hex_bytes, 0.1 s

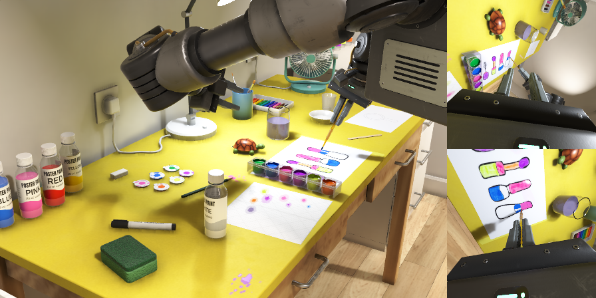R 303 493 1349, -30 94 18, -80 -35 48, 6. L 34 414 1270, 70 46 54, 21 -86 47, 33. Camera 591, 0 40 92, 100 -1 0

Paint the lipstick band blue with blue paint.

8017F9808800800800FEE800800800800800800B38
